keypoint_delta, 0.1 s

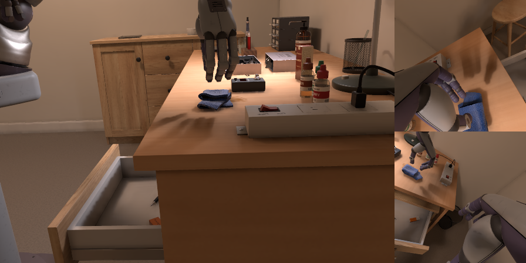R -337 -18 571, 0 100 0, 93 0 -36, 106, tips 16 -12 136, 28 115 137, 6 116 138, -18 116 134. L 23 113 728, -4 96 26, -19 -27 95, 31, tips 17 -28 136, 25 -75 137, 5 -76 137, -14 -79 134. Camera 942, -2 32 95, 100 5 0

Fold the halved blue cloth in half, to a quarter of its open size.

R500500500 L495500508514508488502502474t499503501i500497501m500498500r500500500
